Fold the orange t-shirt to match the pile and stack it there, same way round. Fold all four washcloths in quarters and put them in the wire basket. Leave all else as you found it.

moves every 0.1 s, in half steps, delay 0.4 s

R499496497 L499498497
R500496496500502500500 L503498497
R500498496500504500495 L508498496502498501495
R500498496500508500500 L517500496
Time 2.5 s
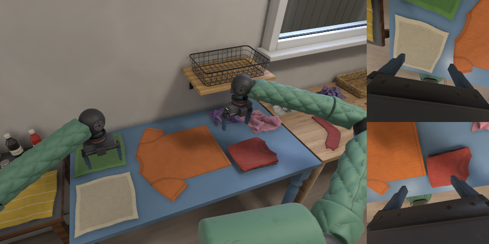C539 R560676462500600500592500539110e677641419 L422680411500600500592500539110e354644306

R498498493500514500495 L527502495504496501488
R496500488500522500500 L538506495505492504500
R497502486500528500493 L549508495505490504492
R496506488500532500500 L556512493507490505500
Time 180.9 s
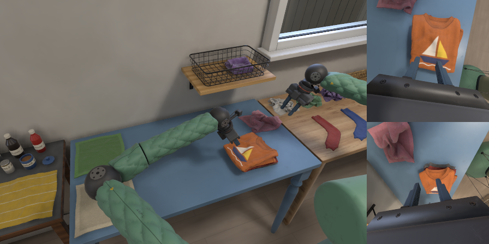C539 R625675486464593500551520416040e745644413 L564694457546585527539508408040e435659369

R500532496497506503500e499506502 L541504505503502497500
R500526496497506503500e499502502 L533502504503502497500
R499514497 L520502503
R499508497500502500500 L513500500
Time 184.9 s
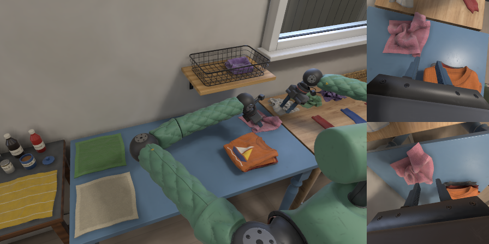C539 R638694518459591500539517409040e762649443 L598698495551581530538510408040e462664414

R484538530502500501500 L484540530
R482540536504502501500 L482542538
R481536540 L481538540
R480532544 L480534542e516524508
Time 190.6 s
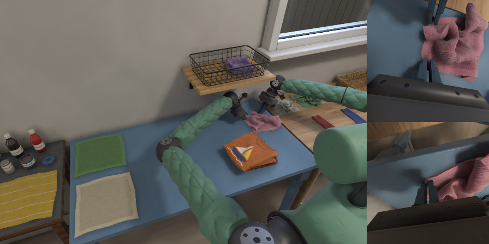C539 R618727552465593485539500408007e728657472 L594726539554581523539500408007e485681427

hold
hold
R500504496 L501506496
hold
hold
L500504496
hold
hold
L501506498
hold
L500504496
hold
L499506497
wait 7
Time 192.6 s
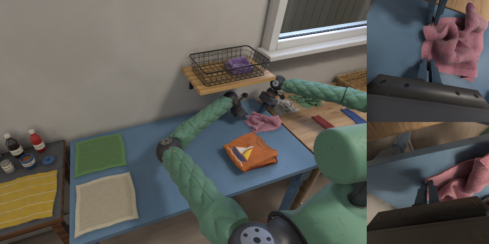C539 R618727552465593485539500408007e728657472 L594726539554581523539500408007e485681427

hold
hold
L500504496
hold
L499506497
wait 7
L499504497
hold
hold
L499506497
hold
hold
hold
L499504497
R499506497
hold
R501504496 L499506497
hold
hold
hold
hold
hold
hold
L499504497
hold
hold
L499506497
hold
hold
R501504496 L500504496
R504500495 L498502493
R509496493503500499500 L500498489502500501500
R514490490 L499492485
R519484488504500501500 L499486480502502501500
R523478485504500501500 L498480476504502501500
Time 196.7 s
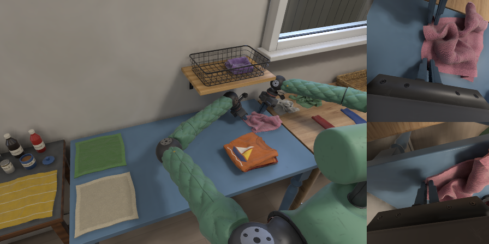C539 R619727551465593485539500408006e728657472 L594726539554581523539500408007e485681426

R527472480506500502500 L502474471506500502500
R530470477506500502500 L503472469505500504490
R538472473506500502500 L509472465506500502500
R543472469506500502500 L515472461506500502500e493490497
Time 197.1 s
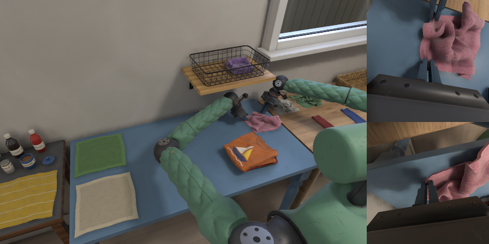C539 R622725550465593487539502408006e732657470 L594725536554581524539502408006e483681425

R546474464507500503500 L519474456506500502500e491486497
R547476460507500503500 L519474454507502503500
R548476458507498503500 L521478450507502503500
R543476458507498503500 L523476451507500503500
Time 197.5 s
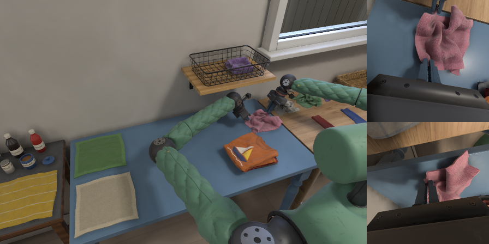C539 R629719545464593491539507408006e740655464 L595720529552581528539506408004e478678423

R539474459506500502500 L521474455506500502500
R532470461503500503500 L518470458506500502500
R529466462 L517466459
R527462461 L518462458e502480505
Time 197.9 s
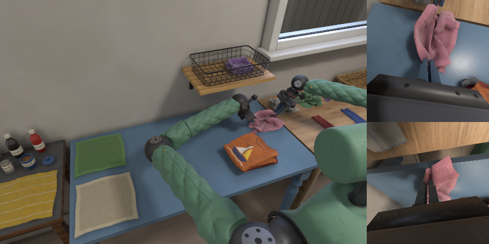C539 R639715537462592497539513409006e752654454 L599715520551580532538512408004e474674422

R525456462500500500500 L518458458
R522452463 L517454459
R521450465 L516452463
R518450468e510490485 L514450467
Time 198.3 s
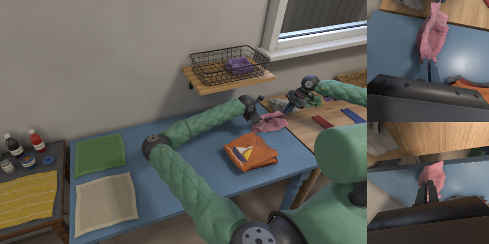C539 R647709529460592499539516409006e761653444 L604708511550580534538515409004e472671421

R514450473e507488488 L510448472
R508448478 L508446478
R504446482498500499500 L504448482498500499500
R503442486497500497500 L501444485496500499500
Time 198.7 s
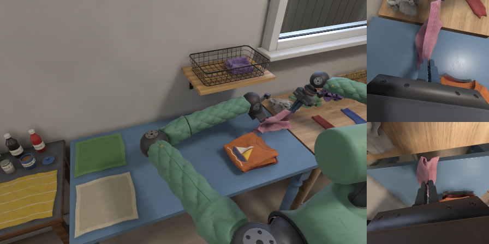C539 R651700522460592499538516409006e767652437 L607700504550580534538515409004e471665421

R500442487495500496500 L499442487496500499500
R499442487494500498500e491496514 L499442487496502499500e505474504
R496440488496500499500e485488518 L496442488496502499500
R495440490496500499500 L494440487496500499500
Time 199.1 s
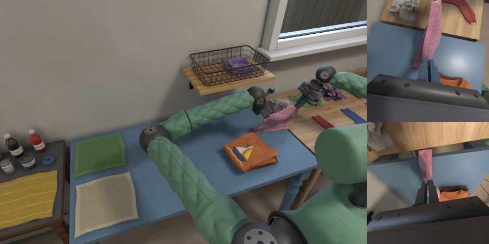C539 R654688517460592498538515409006e769650434 L609688499550580533538514409004e471660421

R493438489494500498500 L492438486495500496500
R493442489494500498500 L492440488495500496500
R493442489494500498500 L491444490496500499500
R492442488 L490444488496500499500
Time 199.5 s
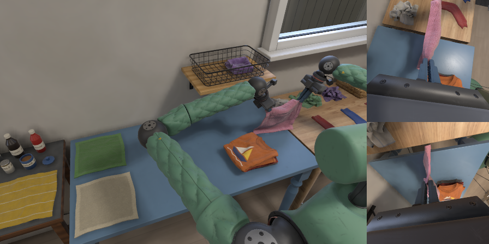C539 R654678516462592496539512408006e768648435 L609678497551581531538511408004e470653421

R488446487496500499500 L486446486494500498500e499478497
R484448486494500498500e478484526 L481448487494500498500
R481452487 L480452486496500499500
R480458486496500499500 L481456487496500499500
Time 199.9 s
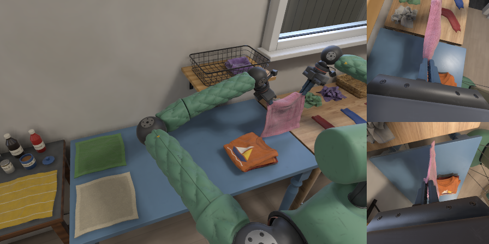C539 R652664514463593492539507408006e766645438 L607664495552581528538507408004e470648421

R481466487497500497500 L483466487496500499500
R483468489496500499500 L483468489496500499500
R483472489 L485472490
R485474488498500499500 L486476491497500497500
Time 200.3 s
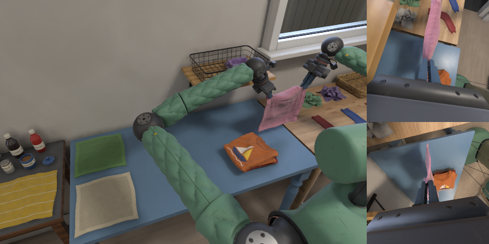C539 R649654511464593489539504408006e763642441 L603654492553581525538504408004e468641419

R488478491 L488480491
R489484494498500499500 L490484492
R493488495 L494488493
R498492495 L496492494
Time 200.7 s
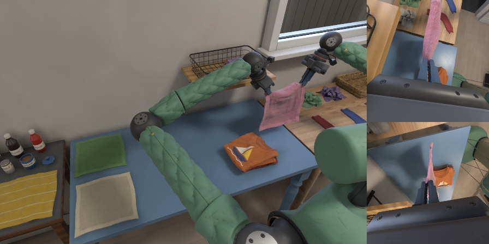C539 R646649510465593487539501408006e760640445 L600649491554581524538501408004e466639417

R498494495
hold
hold
R499496497
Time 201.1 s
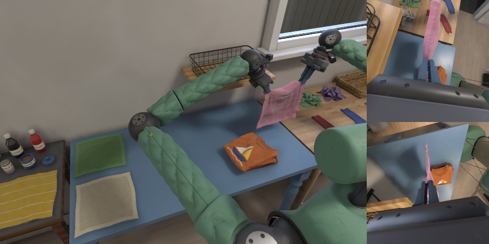C539 R644646509465593486539500408006e758639446 L598646490555581523538500408004e465639416

hold
B500503500
B500511500
B500524500
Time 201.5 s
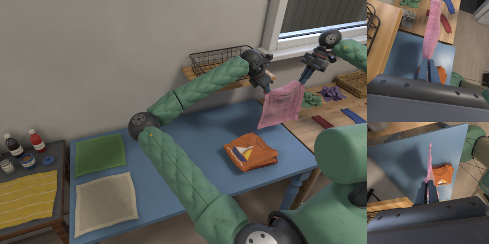C539 R644646509465593486539500408006e758639446 L598645490554581523538500408004e464639416

B500536501
B500547501
B501556500
B501561501
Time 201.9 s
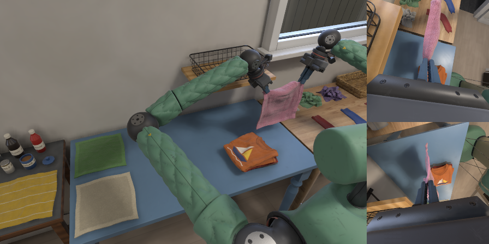C539 R642646508465593485539500408006e756639446 L596646489554581523538500408004e462639415

B500563502
B500564502
B499562502
B499558503
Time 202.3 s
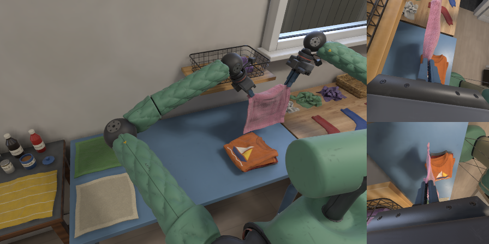C539 R620645499466593486539500408006e738638439 L574645480555581523539500408004e444639407

B500550502
B500541502
B500528501
B500515501
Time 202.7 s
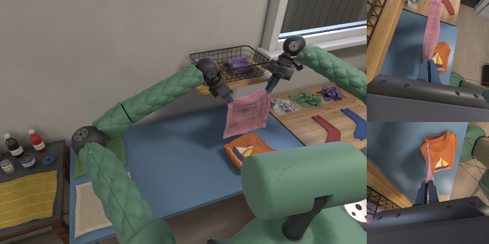C539 R595646489466593485539500408006e713639429 L550646470554581523539500408004e420639396

hold
hold
hold
hold
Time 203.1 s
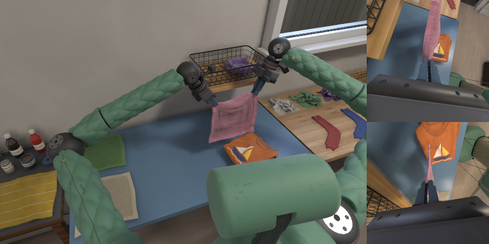C539 R580645483466593485540500408006e696639422 L534645463554581523539500408004e404639389

hold
R497496497 L498496495
hold
hold
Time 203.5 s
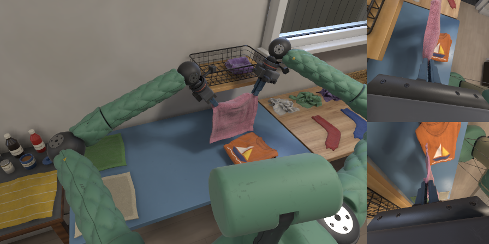C539 R581646483465593485540500408006e695639422 L535646464554581523540500408004e402639388

R496496494 L495498496
R486496491 L486498493
R475496486 L477496487
R468496484 L468496484
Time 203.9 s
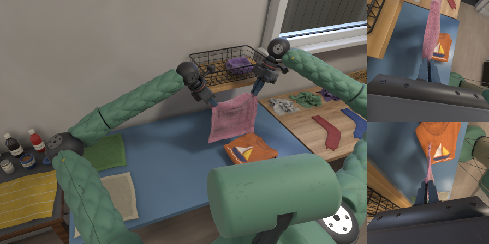C539 R580646483466593485540500408006e695639422 L535645463554581523540500408004e402639388

R458496480 L456498480
R449498477 L450500475
R440500471 L440500471e463514467
R435500469500502500500 L435500469e459514461
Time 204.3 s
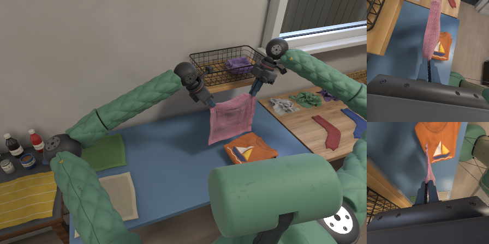C539 R577646482466593485540500408006e694638423 L532646462554581524540500408004e400639387

R433500469 L430500470500502500500e458520459
R431502468 L430504470e457526456
R433502469 L432504470e462522458
R432504470e455488535 L434504471e462522454
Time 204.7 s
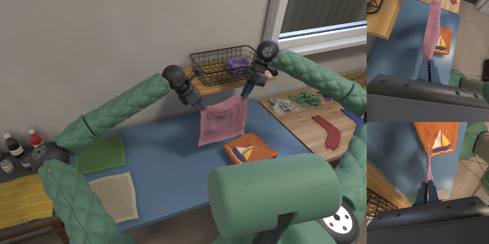C539 R566646477466593485540500408006e690637427 L520646457554581524540500408004e392642380

R434504471 L433504473498500499500e462524454
R432504470 L431506472e462524452
R429506472 L429510472e465522451
R428508475 L428510475
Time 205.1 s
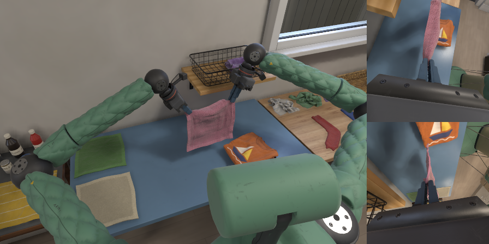C539 R551647471466593486539500408006e682635433 L505647451554581523539500408004e381645369

R427514479 L425514478
R425514483e437492538 L425516483
R425520485e435494538 L425520485
R428520488e434496535 L428520486
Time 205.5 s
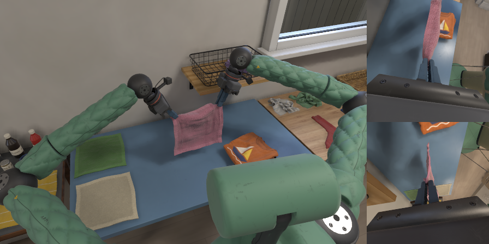C539 R536649466466593486539500408006e674632440 L491650446555581523539500408004e373648358

R431524491 L431522491
R433520496 L433522496
R440520501 L437522502
R444518507 L443518509
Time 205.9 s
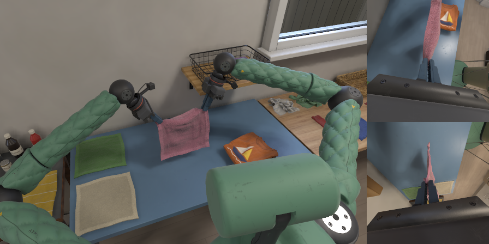C539 R521654463466593485539500408006e662631447 L475654443555581523539500408004e365652346

R451518516 L451518516
R456516520 L458516521e498512495
R464512523 L464512523
R468510522 L469510520
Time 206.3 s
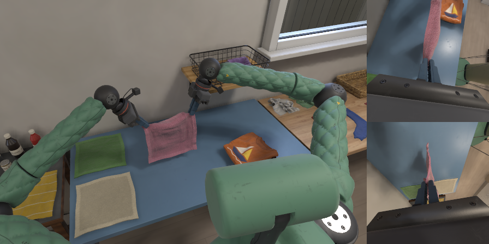C539 R507659463466593485539500408006e650631453 L461659444555580523539500408004e361657336

R476508519 L477508517
R482508515e473502509 L482506515
R488504508e478500507 L489502511
R494498504e485504505 L494500504
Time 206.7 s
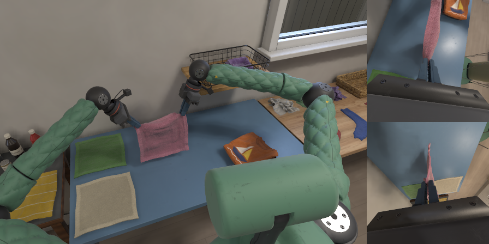C539 R497662468466593485539500408006e640632457 L451663449555580523539500408004e360659334

Re485508505
hold
L503498499
hold
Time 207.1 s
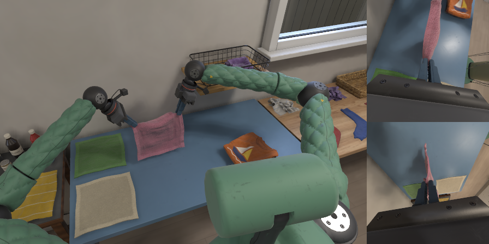C539 R493664471466593485539500408006e636632458 L448665452555581523539500408004e360660334

hold
hold
hold
R503498499
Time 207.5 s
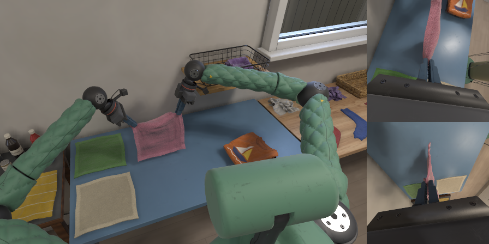C539 R493664471466593486539500408006e636632458 L447665452555581523539500408004e360660334

hold
hold
hold
R503502497 L503500497
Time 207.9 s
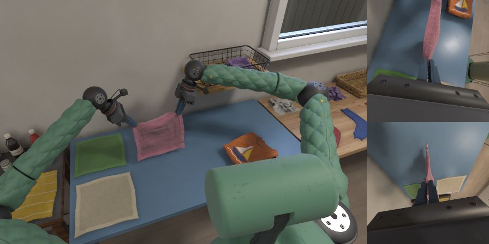C539 R493664471466593486539500408006e636632458 L447665452555581523539500408004e360660334

R504506495 L503506497502500501500
R504516495502500501500 L504514495
R507522494 L507522494502500501500
R509532488504502501500 L511532489504500501500
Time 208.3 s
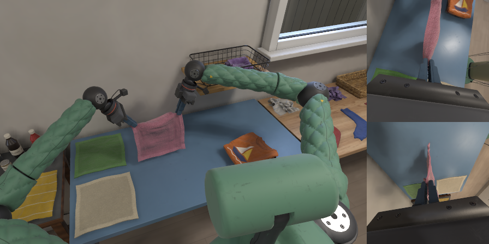C539 R493665471466593486539500408006e636632458 L447665452555581523539500408004e360660334

R510538485505502504500 L512538485505500504500
R512538479 L511538476
R514536473504500501500 L513536471504502501500e494518481
R515536465504500501500 L514536467e492516476
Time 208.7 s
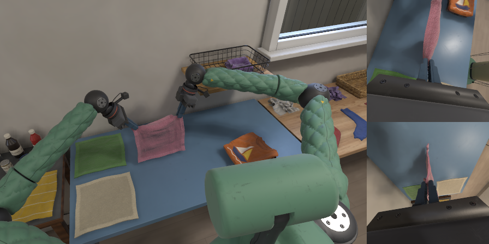C539 R494669470465593487539501408006e637634458 L448669451554580524539502408004e360662333

R515534461504500501500 L516534463504500501500
R517534461504500501500 L519534460
R517532461 L519532460502500501500
R517532459502500501500e514512497 L517530461502500501500
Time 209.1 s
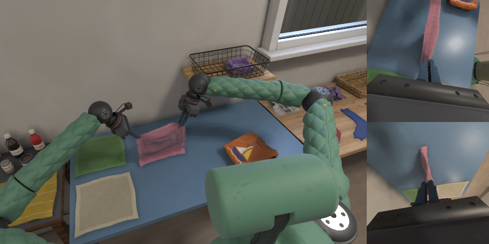C539 R497678466464593490538505408006e641638457 L451678446553581527538505408004e358665328

R519530460502500501500 L517530461504500501500
R519528460504500501500 L517528459
R518528458 L518528458502500501500
R518528458502500501500 L520528458502502501500
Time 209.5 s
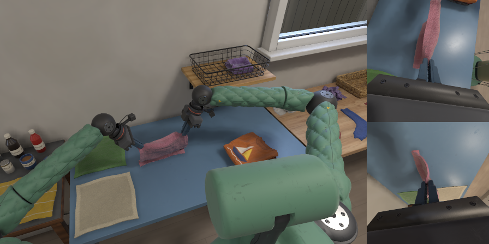C539 R500686457463592492538507408006e646641456 L454686438552580528539507408004e356668322

R518528458 L518528458504500501500
R520528458502500501500 L518528458
R518526458 L520528458
R518528458e510514497 L519526460
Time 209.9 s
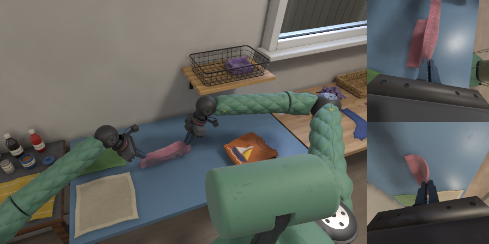C539 R504692449462592494538509408006e650643454 L458692430552580530538509408004e355671315

R517528459e508510496 L517526461e498506482
R517524466 L516524463
R514518469 L514518469
R512516474 L512516474
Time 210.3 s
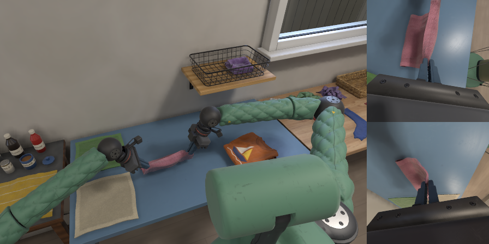C539 R507699440462592495538511408006e654646453 L462699421551580531539511408004e354673309

R508512479 L510512480
R506506485 L507508486
R503504491 L503504491
R504500495
